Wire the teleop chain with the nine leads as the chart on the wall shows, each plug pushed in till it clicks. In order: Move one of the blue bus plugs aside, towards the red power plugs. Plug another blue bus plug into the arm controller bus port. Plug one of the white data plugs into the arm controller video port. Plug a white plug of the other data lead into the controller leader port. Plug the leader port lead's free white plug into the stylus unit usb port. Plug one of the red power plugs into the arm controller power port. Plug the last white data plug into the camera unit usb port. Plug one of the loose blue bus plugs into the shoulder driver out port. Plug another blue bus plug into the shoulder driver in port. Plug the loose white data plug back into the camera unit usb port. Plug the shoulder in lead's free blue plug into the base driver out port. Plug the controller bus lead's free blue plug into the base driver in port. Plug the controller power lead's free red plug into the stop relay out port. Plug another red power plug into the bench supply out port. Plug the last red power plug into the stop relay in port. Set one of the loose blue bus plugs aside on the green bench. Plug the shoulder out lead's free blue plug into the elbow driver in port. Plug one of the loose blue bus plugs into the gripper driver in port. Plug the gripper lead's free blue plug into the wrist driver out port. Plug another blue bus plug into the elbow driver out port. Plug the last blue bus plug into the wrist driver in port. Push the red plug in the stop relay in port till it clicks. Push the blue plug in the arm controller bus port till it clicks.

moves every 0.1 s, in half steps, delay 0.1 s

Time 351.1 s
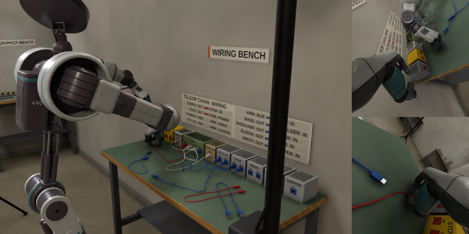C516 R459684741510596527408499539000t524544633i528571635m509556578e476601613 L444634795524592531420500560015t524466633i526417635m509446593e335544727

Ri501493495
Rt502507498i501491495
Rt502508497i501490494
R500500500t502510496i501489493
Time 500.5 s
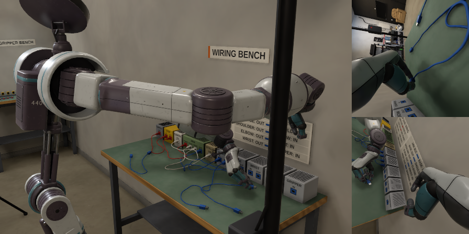C516 R619610563520598500503500600014t524534633i526583636m509555593e522557471 L577673584567571477531502595003t521459653i524427655m509445580e456586652

L521468505491478497500m500499499e485510527
L515480504487480495500t501493499i501507498e478530525
L512486504484472494500t501491498i501509497e479524529
L517484503484462498500t502490497i502510496m500500499e484504533
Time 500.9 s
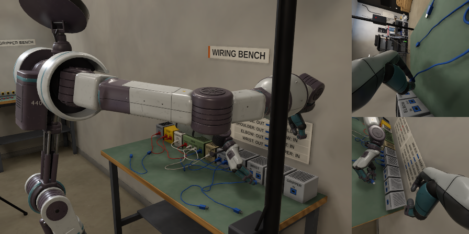C516 R619610563520598500503500600014t524534633i526583636m509555593e522557471 L581668585571568483516507598003t521459653i524427655m509444580e453587656

L516486499488452503500t501491497i501509497e497476524
L513490494490446507500t502490497i502510497e516446506
L518482490495442511500t502489497i502511497e542392476
L520486494500438514500t502488497i502513496e561356432
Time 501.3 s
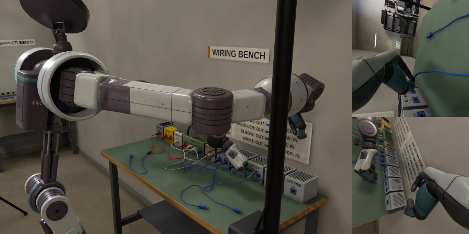C516 R619609564520598500503500600014t524534633i526583636m509555593e522558471 L585664586572570502482516597002t522459652i524427655m509444579e453582660

L518498498510444515500e567354392
L522498504521452513500t502487497e560366360
L525498512521462510500e544404366
L526502514513470505500e525460408
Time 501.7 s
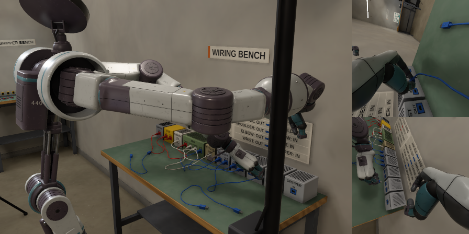C516 R619609563520598500503500600014t524534633i526583636m509555593e522557471 L589663586559574531448507585002t522458653i524427655m509444579e465556643

L519504514507480503500e510496457
L511500509
Lt502490497i502511497
Lt501494498i501507498
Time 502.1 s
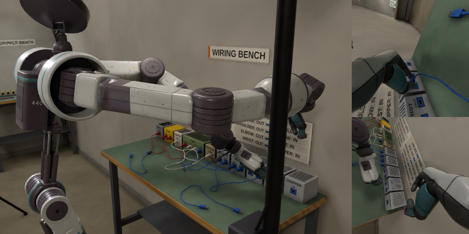C516 R619609564520598500503500600014t524534633i526583636m509555593e522557471 L592664589554574540438503578002t522458653i524427655m509444579e468553631

Lt501496498i501506498
hold
Lt501494499m500500501
Li500505499
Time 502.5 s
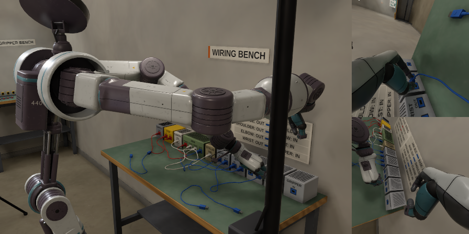C516 R619610563520598500503500600014t524534633i526583636m509555593e522557471 L591664589554574540438502578003t522460652i524428655m509444579e468552631

hold
L502500499
hold
hold
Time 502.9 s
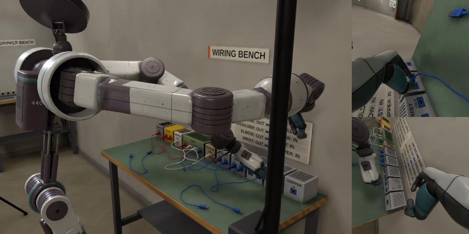C516 R619610564520598500503500600014t524534633i526583636m509555593e522557471 L592664589554574540438502578003t522459653i524427655m509444579e468552631

hold
hold
L502514499e497524509
L504528499501502497500t501494498i501507498e495548513
L507538500t501493498i501508497m500500499e492560513
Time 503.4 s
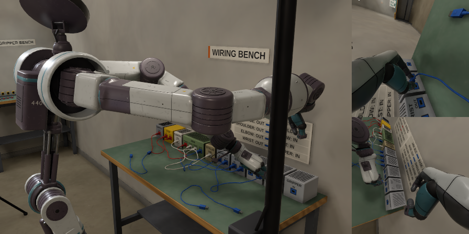C516 R619609563520598500503500600014t524534633i526583636m509555593e522557471 L592664589554574541438502578003t522459653i524427655m509444579e468554631

L512530504502502496500t501494498i501507498e492556510
L511524505e493546504
L509518506t501492498i501508498e494534502
L508506504t501494498i501507498e497518502
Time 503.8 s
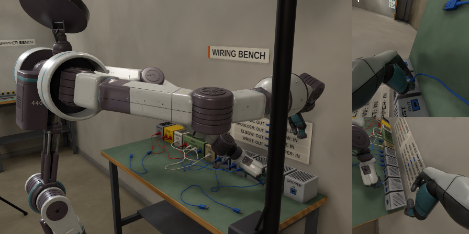C516 R619610563520598500503500600014t524534633i526583636m509555593e522557471 L594671589555573541439502579003t522459653i524427655m509444579e467565632

L501504502e498508501
Le499504503
hold
hold
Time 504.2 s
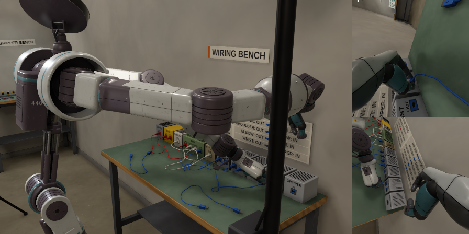C516 R619610563520598500503500600014t524534633i526583636m509555593e522557471 L595672590556572541439503579003t522459653i524427655m509444579e466567633

hold
hold
hold
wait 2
L499500503496502498500
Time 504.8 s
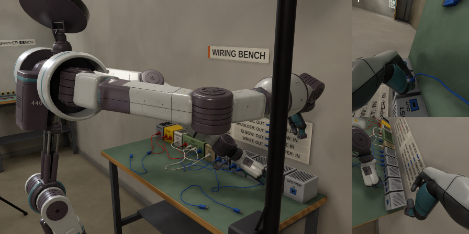C516 R619610563520598500503500600014t524534633i526583636m509555593e522557471 L595672590556572541439503579003t522459652i524427655m509444579e466567633

L502502506492502496500e486534536
L503502508492502496500t501492499i501507498
L504502507495502496500e486536529
L506496506498502497500t501493498i501506498e489526519
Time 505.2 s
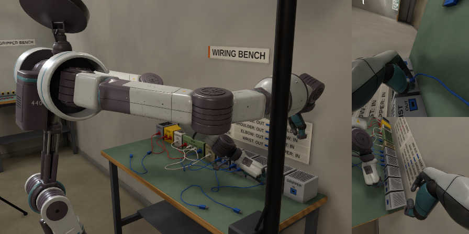C516 R619610564520598500503500600014t524534633i526583636m509555593e522557471 L595672590558573537440507580003t522459653i524427655m509444579e464572637

L504502507t501492498i501507498
L507498503t501493498
L507502503t501494498i501507498e496512501
L505502504e497516502
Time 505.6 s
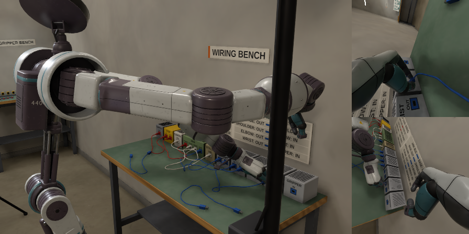C516 R619609563520598500503500600014t524534633i526583636m509555593e522557471 L596672592559572536441508580003t522459653i524427655m509444579e463575639

L505500504
hold
hold
L501502502t500492498i501508497
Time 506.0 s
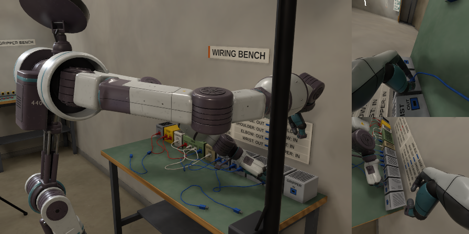C516 R619609563520598500503500600014t524534633i526583636m509555593e522557471 L597672592559572536441508580003t522459653i524427655m509444579e463576639

Lt500493499i501506498
hold
Lt500490497i501509497
L504500502t501485495i502514495m500500501
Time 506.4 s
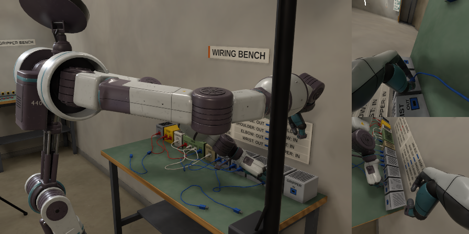C516 R619610563520598500503500600014t524534633i526583636m509555593e522557471 L597672592559572536441508580003t522459653i524427655m509444579e463576639

L505502504t501482494i503517494e497510499
L508502504t502480494i504520493e497512499
L509502506t502479493i504522492m500500499e497512499
Le499508498
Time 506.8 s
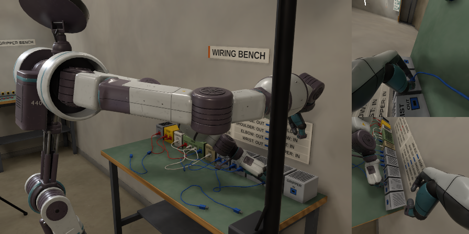C516 R619609563520598500503500600014t524534633i526583636m509555593e522557471 L597672592559572536441508580001t523458653i525428655m509444579e462578639

hold
hold
hold
L502502503t501476491i503523490
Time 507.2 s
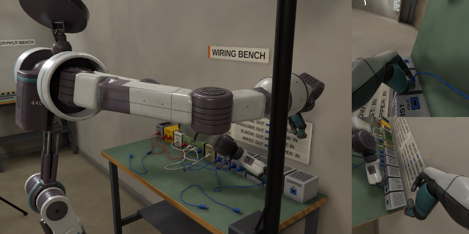C516 R619609563520598500503500600014t524534633i526583636m509555593e522557471 L598672593559572536440508580001t523458653i525428655m509444578e462578639

L506502506t502475490i504525489
L507502507t502474490
L510502508e498510497
L509504506e498512497
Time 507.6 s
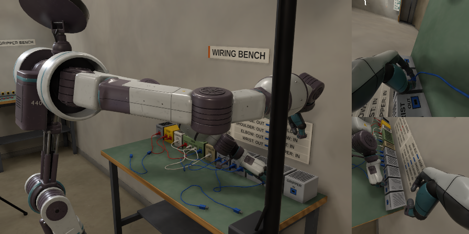C516 R619609563520598500503500600014t524534633i526583636m509555593e522557471 L598671593559572536440508580001t526458652i533429655m509444578e462578639

L510506508e499510496
L513506508500502500500e500506493
L514506510e499508491
L515506512e500506490
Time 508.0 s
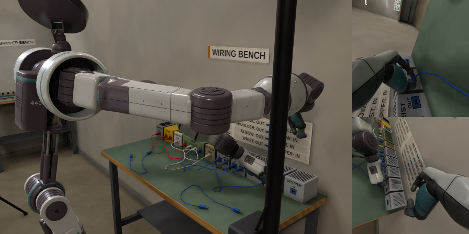C516 R619609563520598500503500600014t524534633i526583636m509555593e522557471 L599671594559573536441509580001t527458653i534429655m509444578e462580639

hold
hold
hold
Lt498472489i495526488
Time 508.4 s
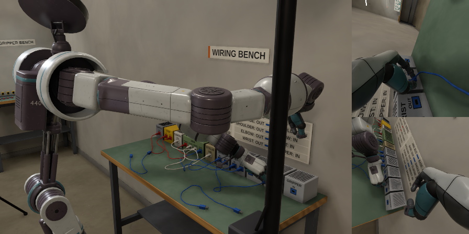C516 R619609563520598500503500600014t524534633i526583636m509555593e522557471 L599671594559573535441509580001t527459653i534430655m509444578e462581639

L512508511502498499500t498470489i495528487
L515506514t499470488i498529486e498512494
L514504517502498499500e498512497
L511502517e496508498
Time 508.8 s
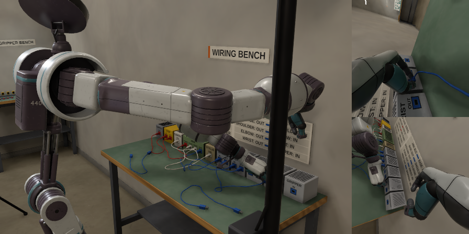C516 R619609563520598500503500600014t524534633i526583636m509555593e522557471 L600672594559573536440509580001t524458652i525429654m509444578e461582639

L512498518e497508499
Le498508497
L512500518
L513500520e498508497
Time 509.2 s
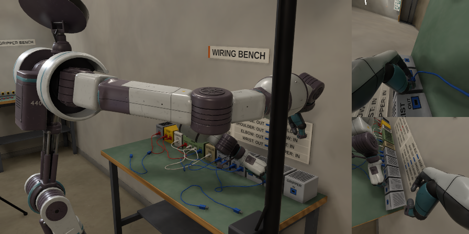C516 R619609563520598500503500600014t524534633i526583636m509555593e522557471 L600672594558573536440509580001t523458652i524429654m509444578e461584639

L513500520e498508497
Le499506496
hold
hold
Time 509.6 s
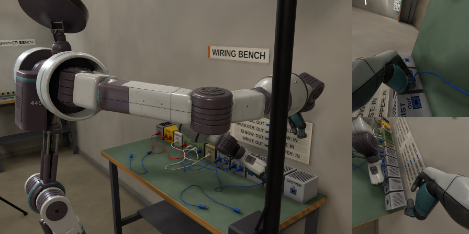C516 R619609563520598500503499600014t524534633i526583636m509555593e522557471 L600672594559573536440509580001t524458652i524429654m509444578e460585639

L507500514
L500500510e492516510
L497500507e490520514
L495498503e490520514
L495498503e493514512
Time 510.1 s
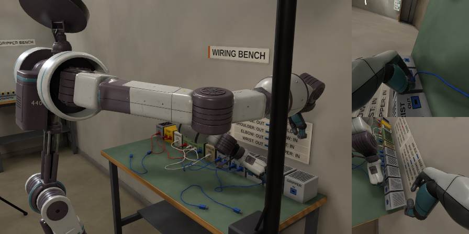C516 R620610563520598500503500600014t524534633i526583636m509555593e522557471 L599672594559573536440509580001t523458652i524429654m509444578e459586641

Le497508507
hold
hold
L497496502
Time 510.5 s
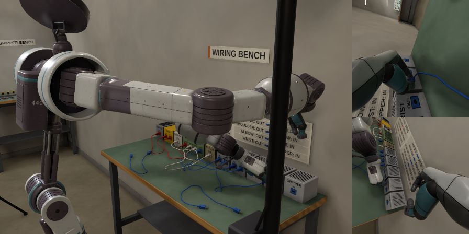C516 R620610563520598500503500600014t524534633i526583636m509555593e522557471 L599672594559572536440509580001t522458652i524428654m509444578e458588642

L494496502e494508506
Le494510506
hold
hold
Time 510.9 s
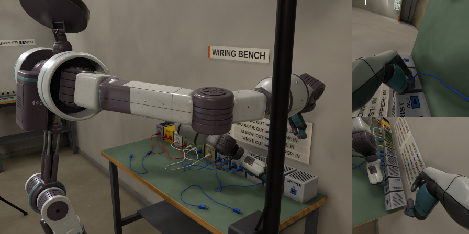C516 R620610563520598500503500600014t524534633i526583636m509555593e522557471 L599672594559572536440509580001t521458652i524428655m509444578e458589642

hold
L498498501t506471488
hold
hold
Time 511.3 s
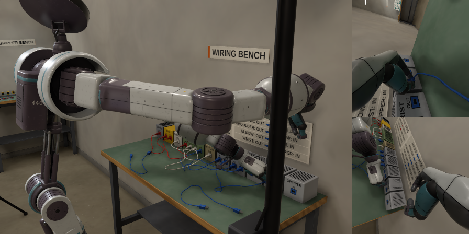C516 R620610563520598500503500600014t524534633i526583636m509555593e522557471 L599672594559572536440509580001t521458652i524428654m509444578e458590642

hold
L500500500
hold
hold
hold
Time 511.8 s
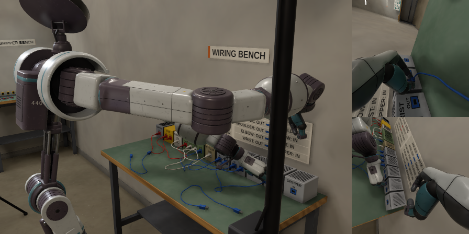C516 R619610563520598500503500600014t524534633i526583636m509555593e522557471 L599672594559572537440509579001t521458652i524428654m509444578e458590641

L500500500t507470488
hold
hold
hold
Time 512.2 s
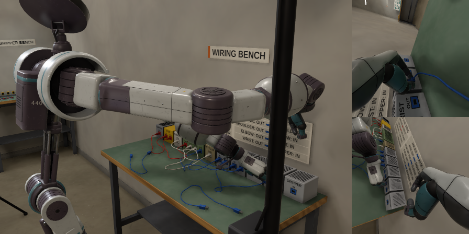C516 R619610563520598500503500600014t524534633i526583636m509555593e522557471 L599672594559572537440509579001t522458652i524428654m509444578e458590641

hold
L498498501t504483495i503517494
L496496501t500498500i500502500
L496494501t500501500i500499500e496506508
Le496506505
Lt500501499i500500499
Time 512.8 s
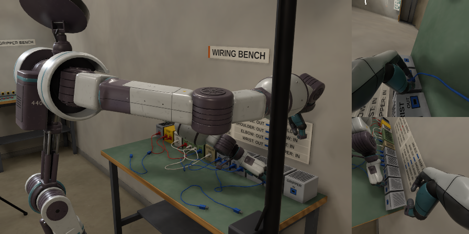C516 R619610563520598500503500600014t524534633i526583636m509555593e522557471 L598672594559572537440509579004t521459653i524426655m509444578e457590642

hold
Lt500504500i499497499
Lt500507501i499492500m500501506
Lt500505501i499491500m500501505
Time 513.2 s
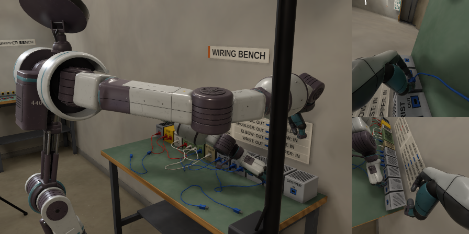C516 R619610563520598500503500600014t524534633i526583636m509555593e522557471 L598672594559572537440509579006t521461652i524425655m509444578e457591642

Li499495500m500501509
L495494496i500499500m500500506
L484484487i500501500m500499505e489514519
L472474480m500500503e478528532
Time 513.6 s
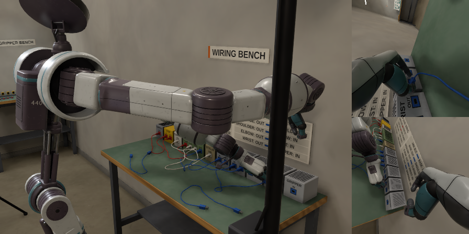C516 R619610563520598500503500600014t524534633i526583636m509555593e522557471 L598672594559572537440509579014t521466653i523417655m509446587e457591643

L463466474m500500503e472540533
L466464475m500500503e473538528
L474470479e482524520
L482484488m500500502
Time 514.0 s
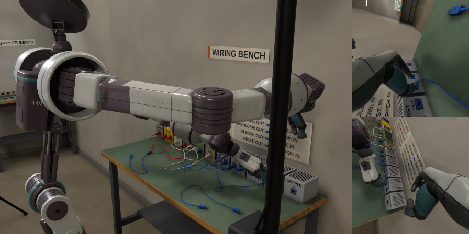C516 R619610564520598500503500600014t524534633i526583636m509555593e522557471 L591665589559572536440509579014t521466653i523417655m509446591e452597649

hold
hold
L500500500
hold
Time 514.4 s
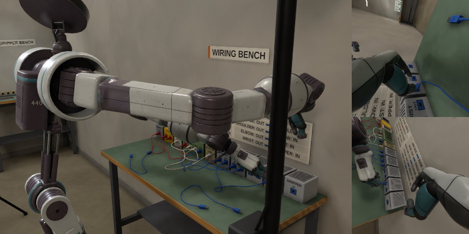C516 R619610563520598500503500600014t524534633i526583636m509555593e522557471 L589663587559572537440509579014t521466653i523417655m509446593e451598651

hold
Re499484498
Re501474497
Re501470497
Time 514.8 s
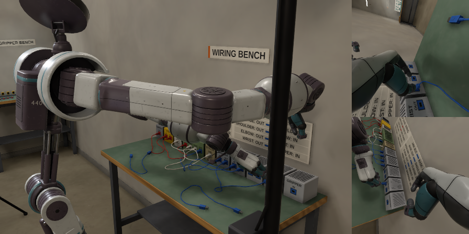C516 R619610564520598500503500600014t524534633i526583636m509555593e522556471 L589663587559572537440509579014t521466653i523417655m509446593e451598651

Re503474501
Re500472500
Re500472500
Re500474500
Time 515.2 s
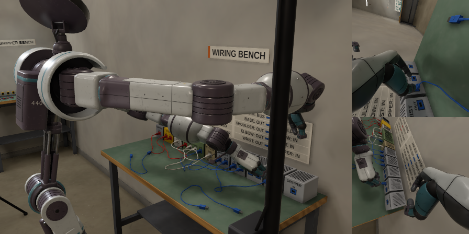C516 R619609564520598500503500600014t524534633i526583636m509555593e522550471 L589663587559572537440509579014t521466653i523417655m509446593e451598651

hold
Re501486502
hold
hold
